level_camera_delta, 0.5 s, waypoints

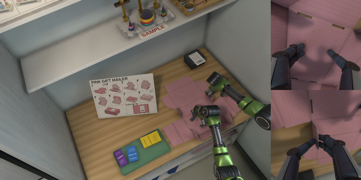R 318 1351 817, -24 97 6, -88 -19 -43, 1, tips 0 -8 146, 12 9 147, -12 9 147. L 219 1391 649, 0 100 -1, -58 1 82, 61, tips 0 40 145, 12 -38 146, -12 -38 146. Base. Camera 1411, -12 83 55, 99 14 0

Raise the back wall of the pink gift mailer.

R505495489505504500499t500511495i500494497m500492497 L501511499501499501501t500500501i500502501m500498501 B500500500
